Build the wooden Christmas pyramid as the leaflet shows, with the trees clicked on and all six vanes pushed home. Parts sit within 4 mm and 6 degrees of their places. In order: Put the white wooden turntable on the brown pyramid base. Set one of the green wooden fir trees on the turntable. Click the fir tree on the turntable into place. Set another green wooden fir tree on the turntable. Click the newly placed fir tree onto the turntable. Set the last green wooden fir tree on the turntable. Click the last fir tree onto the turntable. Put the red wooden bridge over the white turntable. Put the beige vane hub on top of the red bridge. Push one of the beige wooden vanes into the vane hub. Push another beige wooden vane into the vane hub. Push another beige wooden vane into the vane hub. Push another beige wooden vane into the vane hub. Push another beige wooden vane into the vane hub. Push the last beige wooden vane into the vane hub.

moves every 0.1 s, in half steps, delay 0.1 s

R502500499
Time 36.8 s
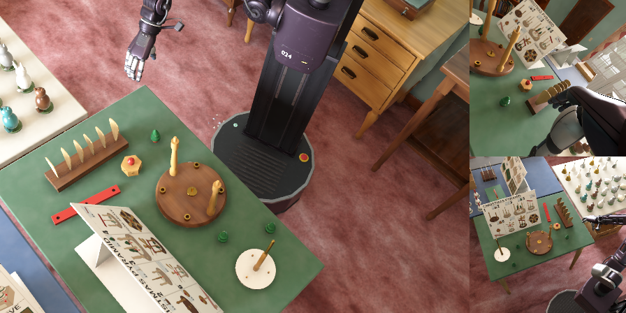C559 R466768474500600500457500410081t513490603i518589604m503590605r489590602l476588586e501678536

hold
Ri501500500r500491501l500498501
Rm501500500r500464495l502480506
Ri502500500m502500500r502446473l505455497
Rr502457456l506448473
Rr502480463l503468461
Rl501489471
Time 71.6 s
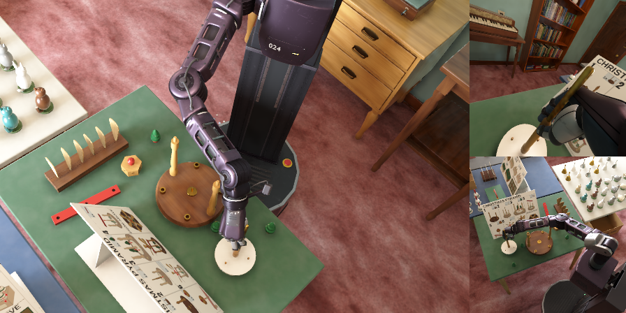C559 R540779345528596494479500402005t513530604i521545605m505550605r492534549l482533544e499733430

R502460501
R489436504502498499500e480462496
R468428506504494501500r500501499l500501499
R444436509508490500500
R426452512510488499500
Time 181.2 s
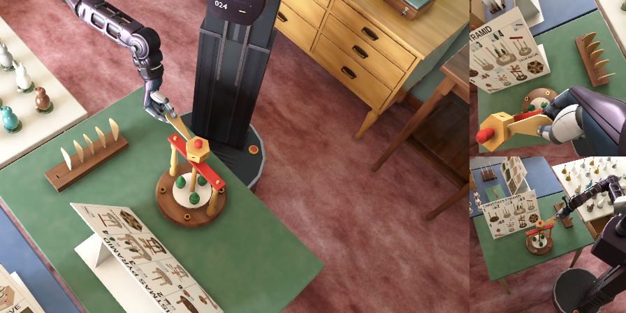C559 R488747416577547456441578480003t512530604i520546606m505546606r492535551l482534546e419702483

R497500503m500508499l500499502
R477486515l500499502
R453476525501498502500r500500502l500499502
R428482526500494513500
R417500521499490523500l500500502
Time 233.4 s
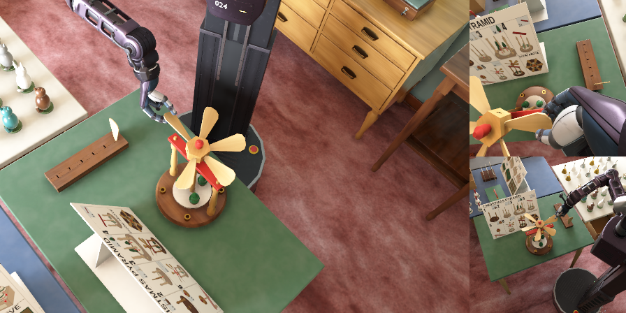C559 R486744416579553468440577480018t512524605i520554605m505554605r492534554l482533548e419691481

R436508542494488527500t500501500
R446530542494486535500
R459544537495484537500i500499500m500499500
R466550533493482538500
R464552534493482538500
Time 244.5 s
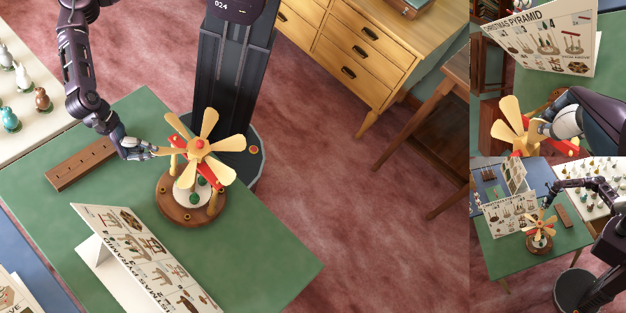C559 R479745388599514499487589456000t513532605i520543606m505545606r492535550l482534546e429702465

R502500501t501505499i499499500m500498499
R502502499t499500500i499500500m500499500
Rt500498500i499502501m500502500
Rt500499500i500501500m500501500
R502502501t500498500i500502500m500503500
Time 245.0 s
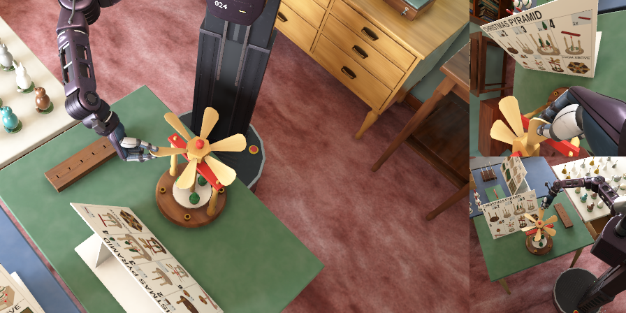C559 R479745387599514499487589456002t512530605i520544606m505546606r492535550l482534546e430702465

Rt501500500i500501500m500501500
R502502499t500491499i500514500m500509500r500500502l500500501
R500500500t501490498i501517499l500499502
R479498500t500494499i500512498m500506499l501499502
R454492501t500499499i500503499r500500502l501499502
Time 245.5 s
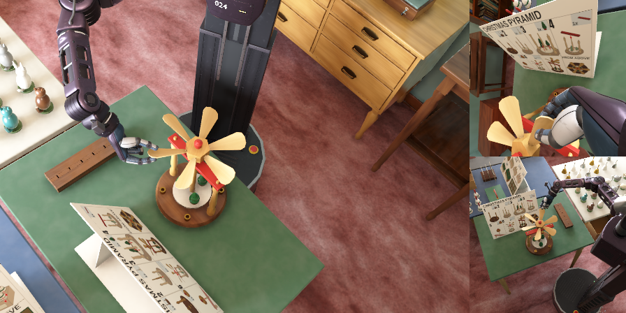C559 R479746387599514499487589456020t513522604i520555605m505554606r492535552l482533547e430702464

R427488501t500502500e495492504
R411482502r500500502l500500502
R404478502
R407476503
R420478503t500501500r500499501
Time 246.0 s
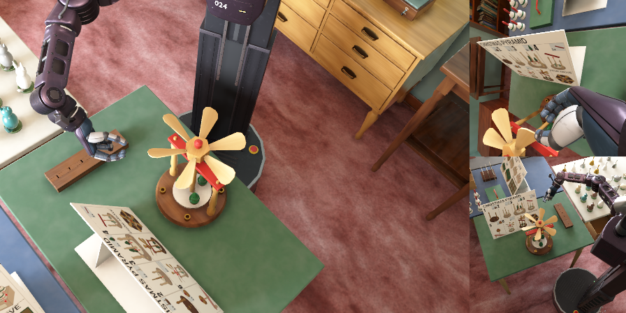C559 R458742387599514498487589456019t513523604i519555605m505555605r492535554l482533550e429701465

R434480501
R463488501
hold
hold
hold
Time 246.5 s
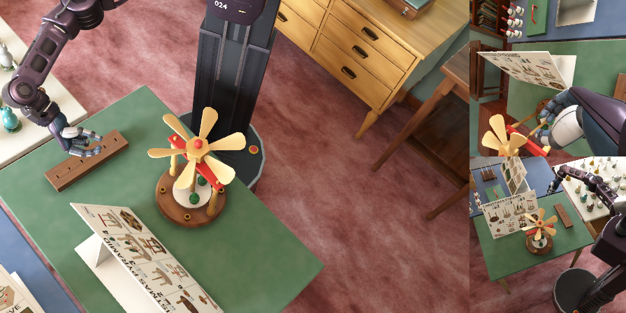C559 R446739387599514499487589456018t513524604i519555605m505555605r492534555l482533550e432701461

hold
hold
hold
hold
hold
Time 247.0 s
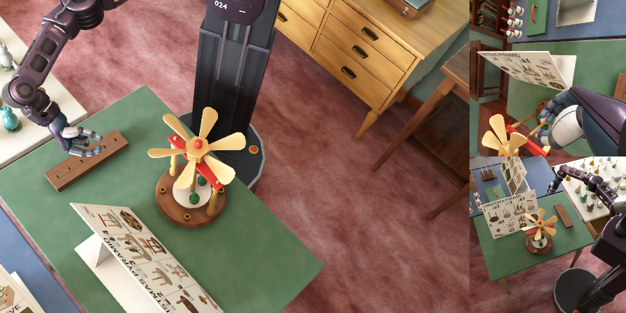C559 R446739387599514499487589456018t513524604i519555605m505555605r492534555l482533550e432701461

hold
hold
hold
hold
hold
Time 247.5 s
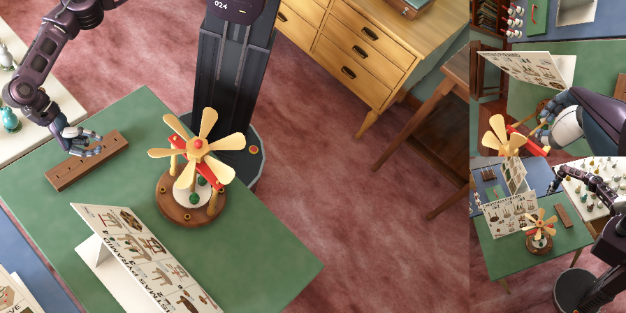C559 R446739387599514499487589456018t513524604i519555605m505555605r492534555l482533550e432701461

done
